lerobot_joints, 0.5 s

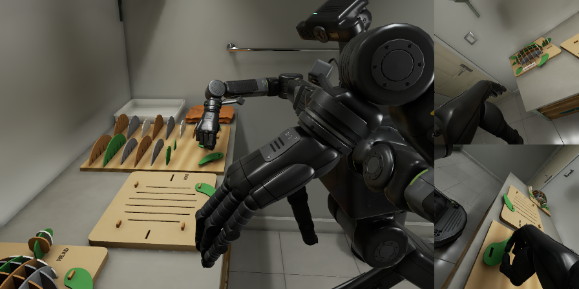R joints 117 97 -108 108 122 -71 -65, 361 -402 849, 2 2 -100, 34 94 3, 0, tips 17 36 106, 19 53 107, 6 43 74, -10 40 66, -22 39 60. L joints 24 94 31 103 96 -98 16, 376 471 1110, 0 0 -100, -100 0 0, 96, tips 15 12 123, 21 -106 124, 4 -106 125, -13 -107 122, -28 -104 102. Torso joints 185. Base. Camera 454 799 1362, -9 -92 -38, -100 10 -1
{"right_j1.pos": 116.7, "right_j2.pos": 97.2, "right_j3.pos": -108.3, "right_j4.pos": 108.2, "right_j5.pos": 122.0, "right_j6.pos": -70.7, "right_j7.pos": -65.2, "right_grip.pos": 0, "right_thumb_x.pos": 17.4, "right_thumb_y.pos": 36.0, "right_thumb_z.pos": 106.3, "right_index_x.pos": 19.3, "right_index_y.pos": 52.8, "right_index_z.pos": 107.5, "right_middle_x.pos": 6.1, "right_middle_y.pos": 43.3, "right_middle_z.pos": 73.9, "right_ring_x.pos": -9.9, "right_ring_y.pos": 39.9, "right_ring_z.pos": 66.0, "right_little_x.pos": -21.7, "right_little_y.pos": 39.3, "right_little_z.pos": 59.8, "left_j1.pos": 24.4, "left_j2.pos": 94.5, "left_j3.pos": 30.5, "left_j4.pos": 103.5, "left_j5.pos": 96.2, "left_j6.pos": -97.5, "left_j7.pos": 15.9, "left_grip.pos": 100, "left_thumb_x.pos": 15.0, "left_thumb_y.pos": 12.0, "left_thumb_z.pos": 123.1, "left_index_x.pos": 21.1, "left_index_y.pos": -105.6, "left_index_z.pos": 124.2, "left_middle_x.pos": 4.0, "left_middle_y.pos": -106.2, "left_middle_z.pos": 125.3, "left_ring_x.pos": -12.6, "left_ring_y.pos": -106.9, "left_ring_z.pos": 121.5, "left_little_x.pos": -28.2, "left_little_y.pos": -104.4, "left_little_z.pos": 102.2, "t1.pos": 184.7, "forward.pos": 0.0, "left.pos": 0.0, "turn_left.pos": 0.0}

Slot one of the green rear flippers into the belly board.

{"right_j1.pos": 117.1, "right_j2.pos": 99.6, "right_j3.pos": -103.1, "right_j4.pos": 106.8, "right_j5.pos": 118.2, "right_j6.pos": -72.5, "right_j7.pos": -51.6, "right_grip.pos": 35, "right_thumb_x.pos": 15.1, "right_thumb_y.pos": 13.4, "right_thumb_z.pos": 112.9, "right_index_x.pos": 15.2, "right_index_y.pos": 81.8, "right_index_z.pos": 114.7, "right_middle_x.pos": 6.0, "right_middle_y.pos": 43.1, "right_middle_z.pos": 74.3, "right_ring_x.pos": -9.9, "right_ring_y.pos": 39.9, "right_ring_z.pos": 66.1, "right_little_x.pos": -21.5, "right_little_y.pos": 39.4, "right_little_z.pos": 59.9, "left_j1.pos": 24.4, "left_j2.pos": 94.5, "left_j3.pos": 30.5, "left_j4.pos": 103.5, "left_j5.pos": 96.2, "left_j6.pos": -97.5, "left_j7.pos": 15.9, "left_grip.pos": 100, "left_thumb_x.pos": 15.0, "left_thumb_y.pos": 12.0, "left_thumb_z.pos": 123.1, "left_index_x.pos": 21.1, "left_index_y.pos": -105.6, "left_index_z.pos": 124.2, "left_middle_x.pos": 4.0, "left_middle_y.pos": -106.2, "left_middle_z.pos": 125.3, "left_ring_x.pos": -12.6, "left_ring_y.pos": -106.9, "left_ring_z.pos": 121.5, "left_little_x.pos": -28.2, "left_little_y.pos": -104.4, "left_little_z.pos": 102.2, "t1.pos": 184.7, "forward.pos": 0.0, "left.pos": -0.1, "turn_left.pos": 0.0}
